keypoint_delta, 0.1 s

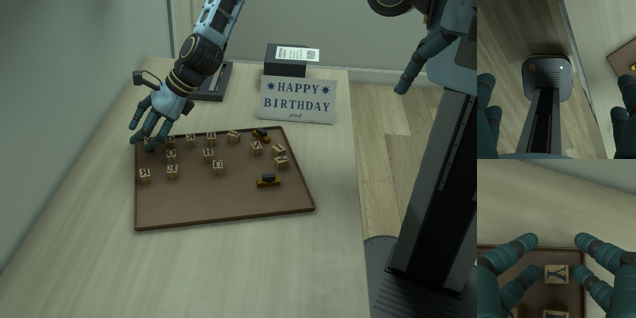R -205 584 833, -61 79 -12, -21 -1 98, 34, tips 19 -25 131, 19 25 131, -19 25 131, -19 -25 131. L 284 303 535, 0 100 0, -88 0 47, 112, tips 19 66 131, 19 -66 131, -19 -66 131, -19 66 131. Base. Camera 629, 0 61 79, 100 -1 0

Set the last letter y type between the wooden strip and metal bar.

R500503500i500500500m500500499r500500500 L501500500499500500499500500 B500500500
